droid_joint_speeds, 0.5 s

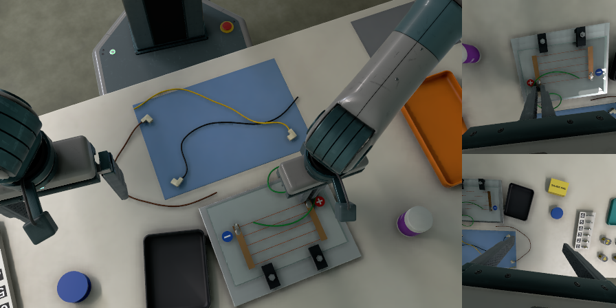R joints 93 38 -84 93 -87 98 -124, 648 -218 194, 0 0 -100, 0 -100 0, 128. L joints 85 27 -96 82 -93 81 -119, 685 151 34, 0 -1 -100, 10 -100 1, 9. Torso joints 670. Camera 870 -48 866, -33 10 -94, 26 97 1

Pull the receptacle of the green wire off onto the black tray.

[0.00, 0.00, 0.00, -0.01, 0.00, 0.00, -0.01, 0.00, 0.00, -0.01, 0.00, -0.01, 0.00, 0.01, 0.00, 1.00, 0.000]
